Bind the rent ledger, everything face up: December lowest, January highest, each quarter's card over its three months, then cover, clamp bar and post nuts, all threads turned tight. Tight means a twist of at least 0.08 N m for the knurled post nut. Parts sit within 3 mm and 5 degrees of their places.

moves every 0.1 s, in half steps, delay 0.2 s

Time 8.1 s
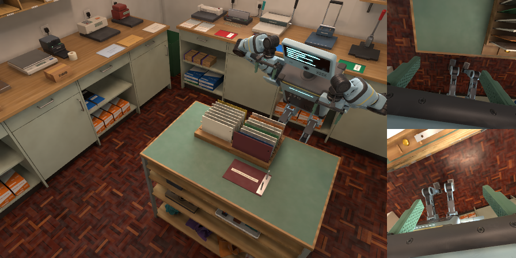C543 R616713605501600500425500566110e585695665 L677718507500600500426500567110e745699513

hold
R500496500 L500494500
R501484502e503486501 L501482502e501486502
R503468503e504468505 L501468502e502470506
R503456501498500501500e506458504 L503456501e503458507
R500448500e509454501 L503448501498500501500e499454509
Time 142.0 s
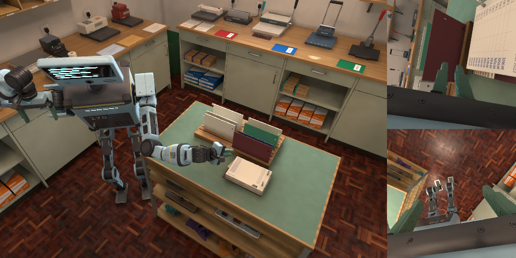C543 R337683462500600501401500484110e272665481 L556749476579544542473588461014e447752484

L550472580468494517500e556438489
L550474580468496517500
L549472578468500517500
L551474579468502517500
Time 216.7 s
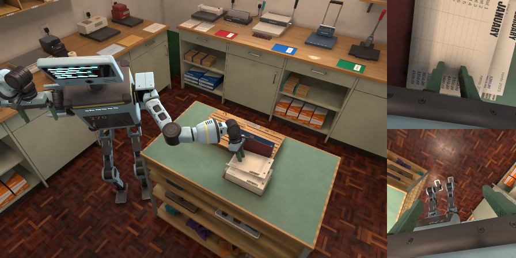C543 R337683462500600501401500484110e272665481 L571770479532593480446500416028e477726485

L496506501
L491506504
L488508502
L488506502
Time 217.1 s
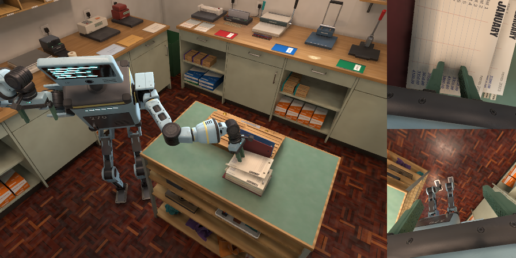C543 R337683462500600501401500484110e272665481 L570771480532593480446500416028e477726485

hold
hold
hold
L492504490
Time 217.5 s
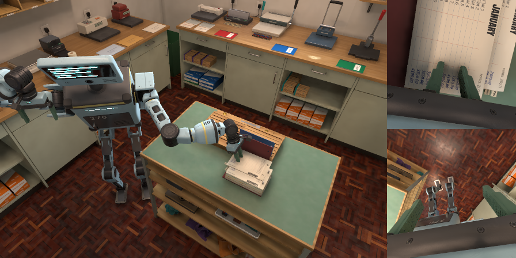C543 R337683462500600501401500484110e272665481 L568771480532593480446500416028e475727484

L486504480
L479504467500502500500
L476504460
L473504457501502502500
L473504457
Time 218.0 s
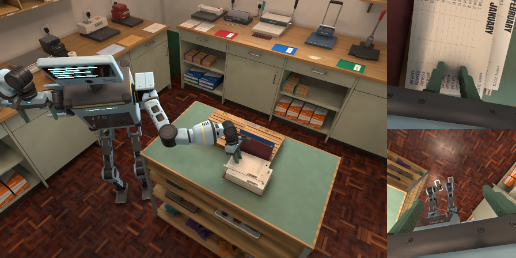C543 R337683462500600501401500484110e272665481 L566771476532592479446500416028e472728482

L473504457500504500500
L473504457
L477504462e475496490
L482502470e482492492
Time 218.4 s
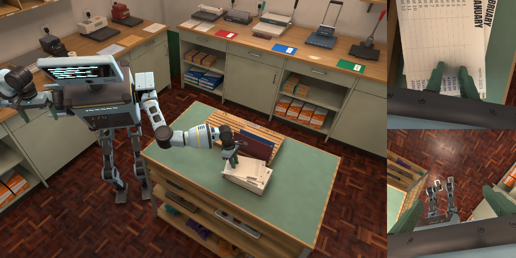C543 R337683462500600501401500484110e272665481 L560771468531593479445500417028e467728480

L488488481
L495472493
L500462500
L500466500
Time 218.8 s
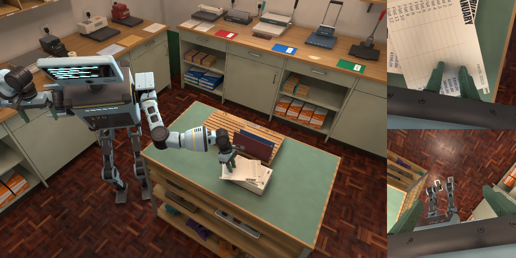C543 R337683462500600501401500484110e272665481 L556771461531593479444500417028e463726478

L500480500
hold
hold
hold
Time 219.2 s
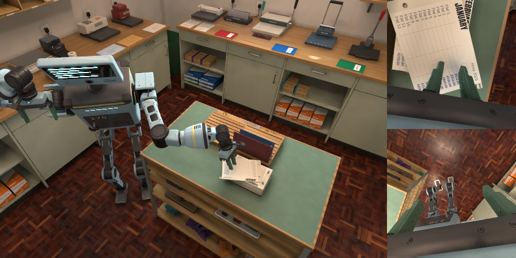C543 R337683462500600501401500484110e272665481 L556764461531593479444500417028e463723478

Le499476496
Le498456494
L500498500e500452496
Le501452497
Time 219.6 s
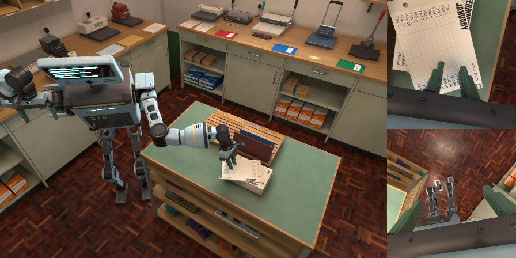C543 R337683462500600501401500484110e272665481 L556764461531593479444500417028e463721478

Le502462499
L499500498
hold
hold
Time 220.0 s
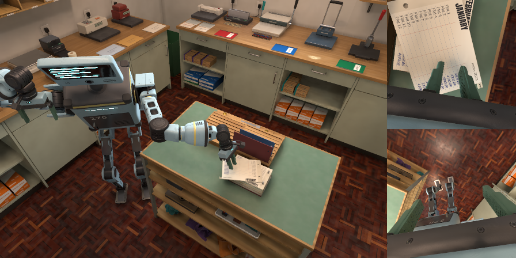C543 R337683462500600501401500484110e272665481 L556764461531593479444500417028e462712477

hold
L485502489509500495503
L467504476516500492500
L450508465523498487500
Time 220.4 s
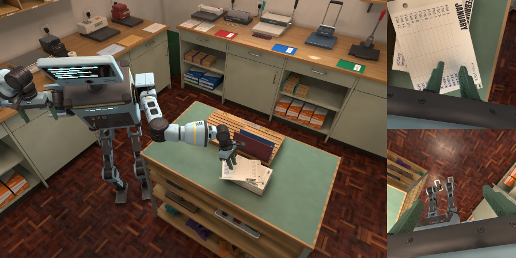C543 R337683462500600501401500484110e272665481 L556764461532593480444501417028e462711477

L445510463530498482500
L446512465531498480500
L454512470531498480500e439538498
L460512474531498480500
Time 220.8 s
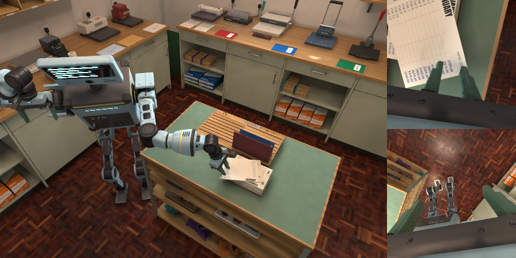C543 R337683462500600501401500484110e272665481 L545766454542591497446523419031e450718474

L466508479531498480500
L473508485531500480500
L479508491531500480500
L487508499530500478500
